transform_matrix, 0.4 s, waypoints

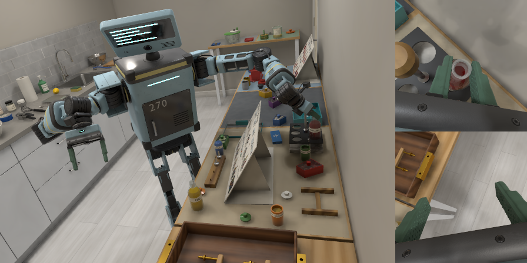R 518 -438 1199, 63 -13 -77, -19 -98 1, 90. L 551 533 1035, 11 67 -73, 98 -18 -2, 24. Base. Camera 1475 -412 1682, -83 33 -45, 44 88 -17
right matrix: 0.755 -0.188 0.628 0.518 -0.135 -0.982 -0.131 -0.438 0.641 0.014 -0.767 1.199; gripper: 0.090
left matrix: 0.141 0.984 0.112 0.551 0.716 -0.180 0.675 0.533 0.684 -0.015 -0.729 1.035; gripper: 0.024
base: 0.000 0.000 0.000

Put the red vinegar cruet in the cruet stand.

right matrix: 0.745 -0.189 0.640 0.518 -0.136 -0.982 -0.131 -0.438 0.654 0.011 -0.757 1.199
left matrix: 0.148 0.982 0.115 0.551 0.705 -0.186 0.685 0.533 0.694 -0.021 -0.720 1.025; gripper: 0.016
